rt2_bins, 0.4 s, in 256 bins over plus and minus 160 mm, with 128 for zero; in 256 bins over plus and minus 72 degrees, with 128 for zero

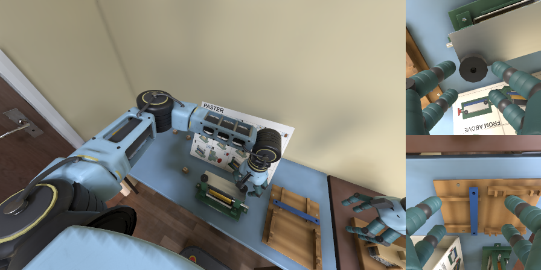R 456 -325 141, 0 24 -97, -100 0 0, 66, tips 19 -41 131, 19 41 131, -19 41 131, -19 -41 131. L 402 4 146, -1 0 -100, 33 95 0, 37, tips 18 27 131, 19 -27 131, -19 -26 131, -19 26 131. Base. Camera 125 37 635, 62 34 -71, 48 -88 0

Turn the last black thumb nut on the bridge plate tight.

0 128 128 128 128 128 128 103 128 128 128 128 128 128 128 128 128 128 128 128 129 128 128 128 128 126 205 128 119 128 128 138 128 128 137 128 128 119 128 128 128 128
